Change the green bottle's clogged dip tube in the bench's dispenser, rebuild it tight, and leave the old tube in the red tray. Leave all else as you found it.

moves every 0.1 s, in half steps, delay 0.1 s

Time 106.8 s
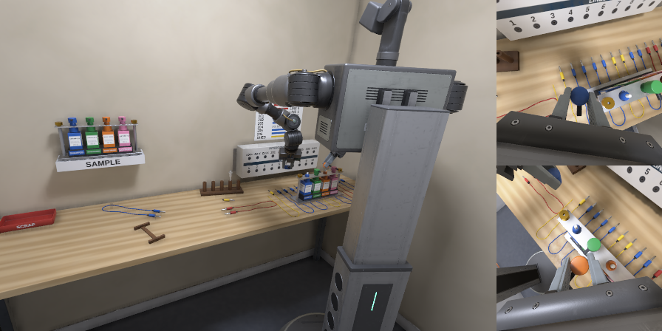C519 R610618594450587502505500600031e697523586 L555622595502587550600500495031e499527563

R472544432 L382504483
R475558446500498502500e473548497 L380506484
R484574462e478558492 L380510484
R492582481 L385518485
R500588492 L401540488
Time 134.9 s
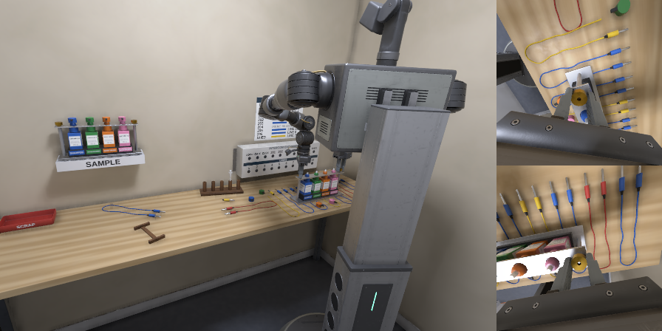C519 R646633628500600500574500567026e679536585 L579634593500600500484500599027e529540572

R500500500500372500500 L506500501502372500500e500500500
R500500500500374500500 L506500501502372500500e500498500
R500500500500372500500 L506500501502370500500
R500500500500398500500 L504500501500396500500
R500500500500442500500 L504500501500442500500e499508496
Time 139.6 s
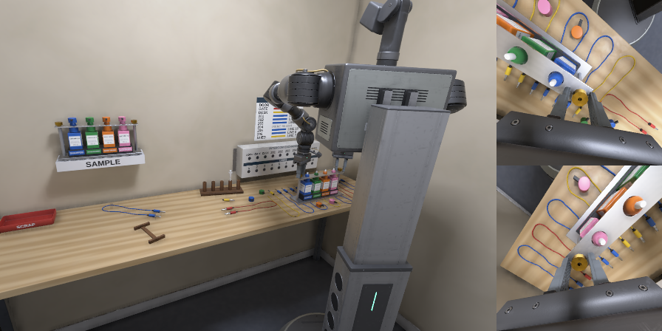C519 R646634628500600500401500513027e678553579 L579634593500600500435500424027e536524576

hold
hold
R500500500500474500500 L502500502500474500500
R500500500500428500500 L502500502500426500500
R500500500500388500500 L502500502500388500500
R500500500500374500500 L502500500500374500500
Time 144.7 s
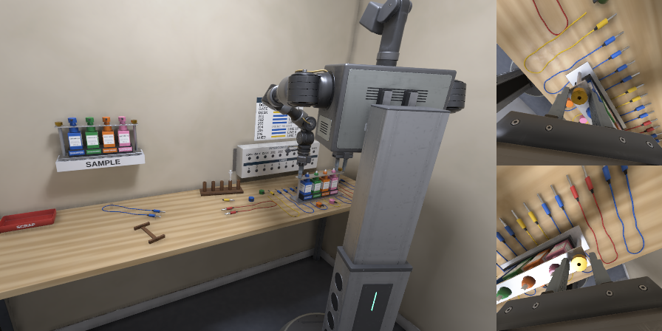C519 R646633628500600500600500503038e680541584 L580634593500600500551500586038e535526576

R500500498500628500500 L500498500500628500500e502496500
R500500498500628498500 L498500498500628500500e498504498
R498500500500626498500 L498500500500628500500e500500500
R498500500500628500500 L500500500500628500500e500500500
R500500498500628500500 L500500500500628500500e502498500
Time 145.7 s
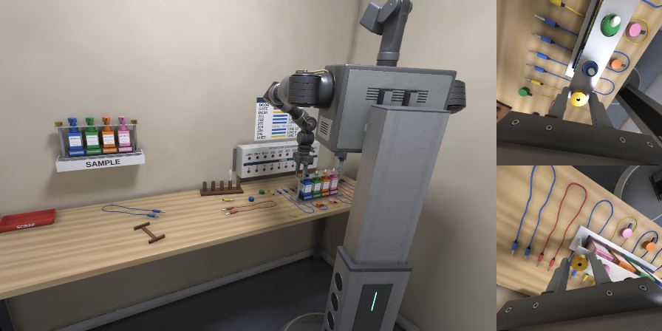C519 R646633628500600500445500416038e679549581 L580633594500600500541500409038e536525576

R500500500500628500500 L500500498500630500500e498504498
R500500500500628500500 L500500500500628500500e500500500
R500500500500620500500 L500500500498618500500
R500500498500580500500 L500500500498580500500
L500498500500536500500
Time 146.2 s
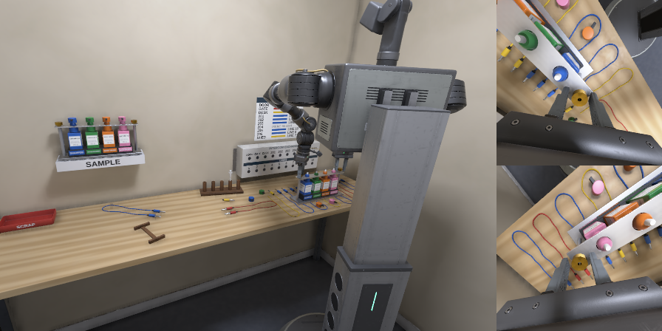C519 R646633628500600499400500506038e678553579 L580633593500600500441500419038e537523577

R500500500500506500500
hold
hold
R500498500500500500462 L500500500500498500462
hold
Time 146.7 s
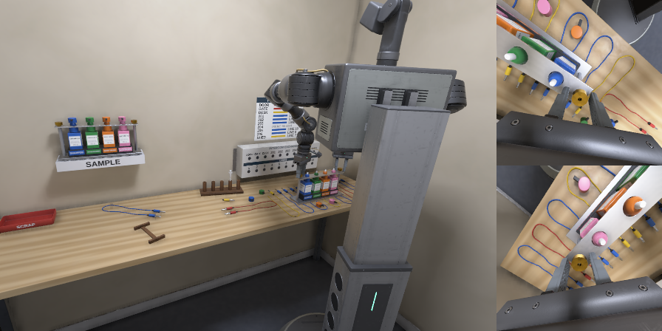C519 R646633628500600499401500513038e678553579 L580633594500600500435500424038e537523577

L502500500500500500500
hold
hold
hold
R500500500500474500500 L502500500500474500500
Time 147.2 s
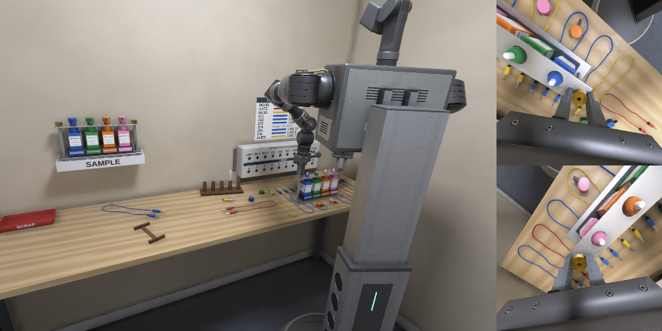C519 R646633628500600499401500514025e678553579 L579633593500600500436500424025e537523577

R500500500500428500500 L502500500500428500500
R500500500500388500500 L502500500500390500500
R500500500500374500500 L502500500502372500500
R500500500500372500500 L504500499502370500500
R500500500500372500500 L504500499500370500500
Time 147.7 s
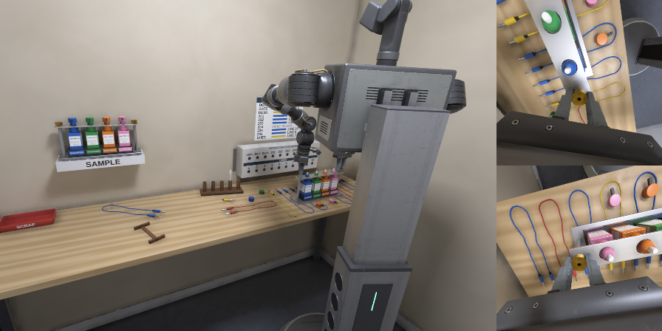C519 R646633628500600500424500435025e678550580 L579633593499600500514500401025e533530575

R500500500500372500500 L504500499500372500500
R500500500500372500500 L504500499502370500500
R500500500500372500500 L504500499502370500500
R500500500500372500500 L504500499502370500500
R500500500500372500500 L504500499502370500500e497520495
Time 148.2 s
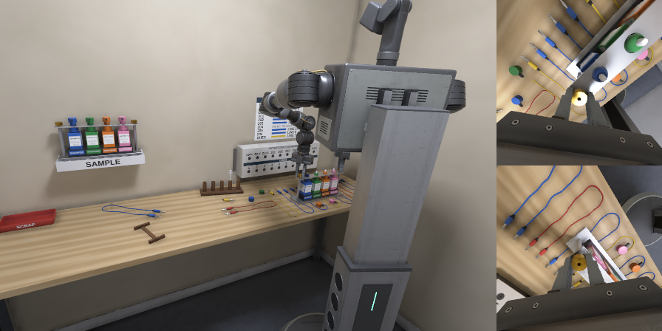C519 R646633628501600500522500403025e679546582 L579633593500600500594500466025e529538573

R500500500500370500500 L504500499500368500500e499510496
R500500500500370500500 L504500499500370500500e502504500
R500500500500372500500 L504500499500370500500e500504498
R500500500500372500500 L504500499500370500500e502498502
R500500500500370500500 L504500499500368500500e502500500
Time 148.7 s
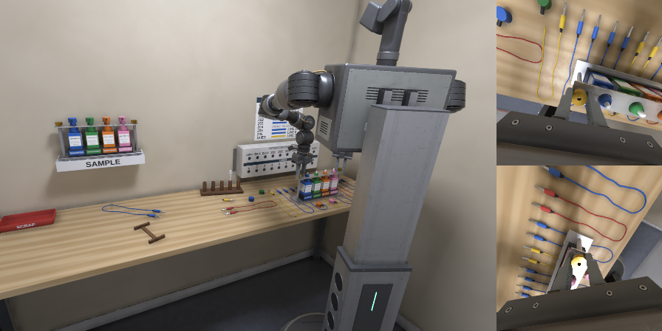C519 R646633628500600501597500475025e680542583 L579633593500600500574500568025e529539572

R500500500500370500500 L504500499500370500500e502498502
R500500500500372500500 L504500499500370500500
R500500500500372500500 L504500499500370500500e502500500
R500500500500372500500 L504500499500370500500e504498501
R500500500500372500500 L504500499500370500500e504496501
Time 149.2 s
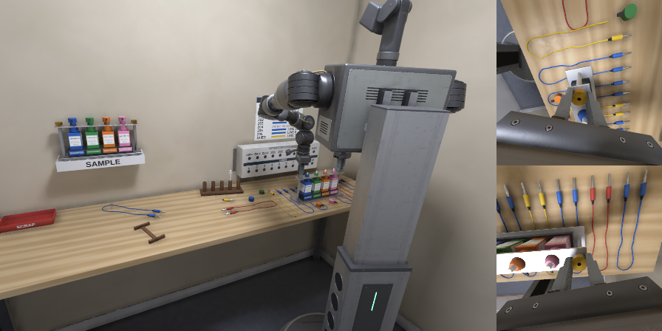C519 R646633628499600500566500575025e680536585 L579633593500600500473500596025e529539572

R502500500500374500500 L504500499500370500500e504498501
R502500500500374500500e487466509 L504500499500372500500e504502499
R502500500500372500500 L504500501500372500500
R502500500500396500500 L504500501500396500500
R502500500500444500500 L504500501500442500500
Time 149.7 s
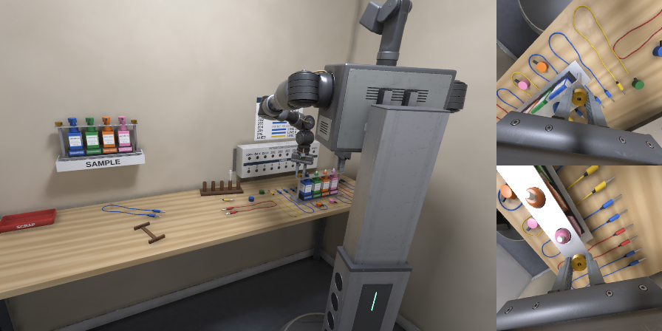C519 R646633628499600500469500595025e677529587 L579633593500600500404500526025e528541571

hold
hold
hold
R502500500500502500513 L504500501500498500513
hold
L504500501500500500500
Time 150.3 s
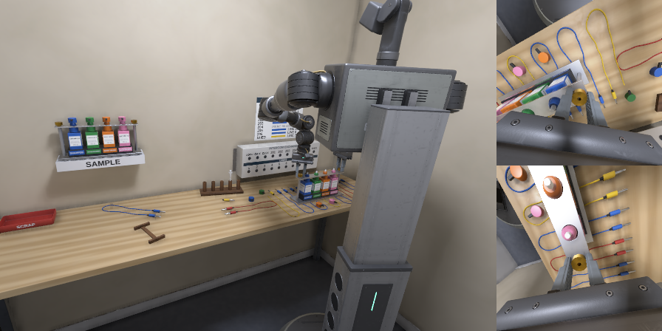C519 R646633628499600500462500592032e677528587 L579633593500600500402500518025e528542571

hold
hold
hold
R498498500500526500500 L498500498500526500500
R498500500500572500500 L498500498500572500500e504478507
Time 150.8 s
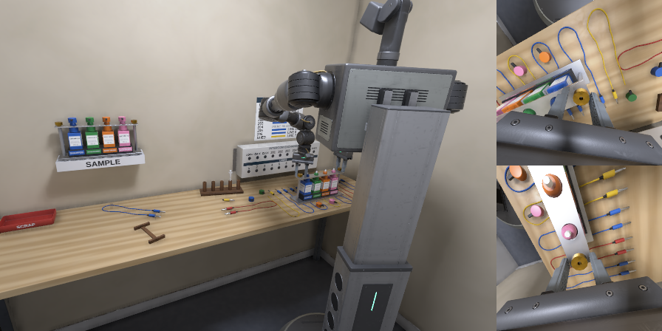C519 R646633628499600500463500593038e677529587 L580633594500600500402500519038e529542571

R500500500500610500500 L500500500500610500500
R502500500500626500500 L500498500500626500500
R502500500500628500500 L502498500500628500500
R500500500500628500500 L500498500500628500500e513466512
R500500500500626498500 L500500498500628500500
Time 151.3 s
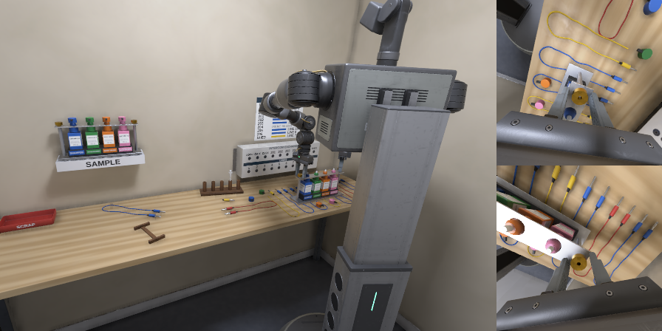C519 R646633628499600500554500584038e680535585 L580633594500600500458500591038e530535574

R498500500500626500500 L500500498500628500500
R498500498500628500500 L500500500500628500500e516466509
R500500500500630500500 L500498500500628500500
R502500500500628500500 L500498500500628500500
R502500498500628500500 L500500500500628500500
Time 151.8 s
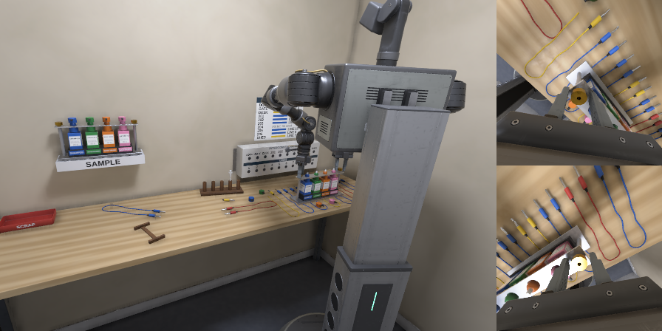C519 R646633628500600500600500491038e680541584 L580633593500600500560500580038e534526576

R500500500500628500500 L500500500500628500500e511488504
R498500500500628500500 L500500500500628500500e502500500
R498500500500626500500 L500500500500628500500e500502500
R498500498500626500500 L498500500500628500500e502498500
R500500498500628500500 L500500500500628500500e500500500
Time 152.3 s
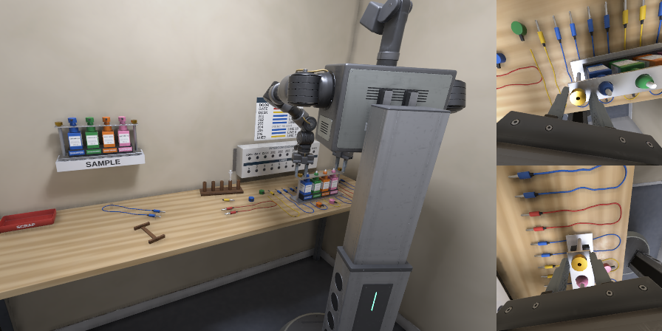C519 R646633628500600500539500408038e680546582 L580633593500600500598500483038e536525576

R502500498500628500500 L502498500500628500500e498504498
R502500500500628500500 L500500500500628500500e496502499
R500500500500628500500 L500500500500628500500e500500500
R500500500500628500500 L498500500500628500500e500500500
R498498500500628500500 L500500500500628500500e502498500
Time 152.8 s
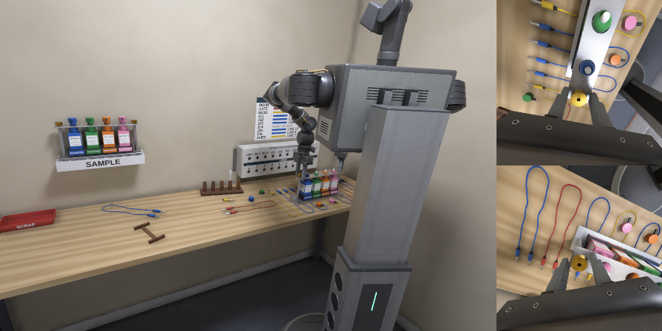C519 R646633628500600500436500423038e679550581 L580633594500600500531500405038e535525576

R500500498500628500500 L500500498500628500500e500500500
R500500498500626500500 L502500498500628500500
R500500500500602500500 L500498500500602500500
R500500500500556500500 L500498500500556500500
hold
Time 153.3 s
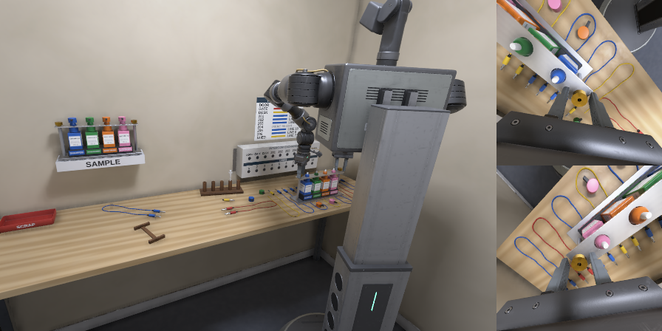C519 R646633628500600500401500510038e678553579 L580633594500600501438501422038e537522577

hold
L500500500
R500500500500500500462 L500500500500500500462
hold
hold
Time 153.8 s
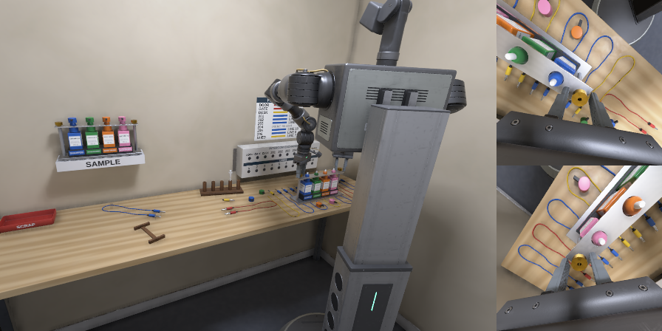C519 R646633628500600500401500514027e678553579 L580633593500600500435500424027e537522577

hold
R500500500500492500500 L502500502500490500500
R500498500500450500500 L502500502500450500500
R500498500500406500500 L502500502500406500500
R500498500500380500500 L502498502500380500500
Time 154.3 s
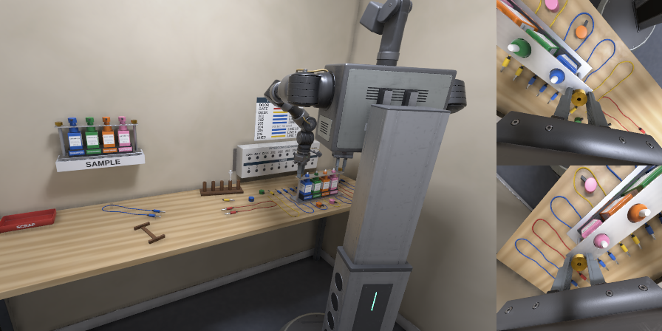C519 R646633628500600500401500483026e678552580 L580633593500600500461500408027e536525576

R500498500500372500500 L502498500500372500500
R500498500500370500500 L502498500500370500500
R500498500500372500500 L502498500500370500500
R500498500500372500500 L502498500500370500500
R502498500500372500500 L502498500502370500500
